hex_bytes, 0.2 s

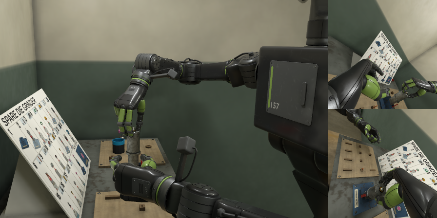R -88 258 905, 1 100 1, -49 1 -87, 32, tips 16 23 124, 24 70 125, 6 69 125, -10 41 57, -22 41 52. L -68 253 656, -15 0 99, 99 0 15, 25, tips 15 -19 124, 15 -74 125, 7 -43 74, -10 -40 66, -21 -39 59. Base. Camera 415, 0 20 98, 100 -2 0

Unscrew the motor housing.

7FD8017FD80D80737FD21800800800800800800800800800800800800800800800800800800800800800BED800800800800800800800800800800800800800800800800800800
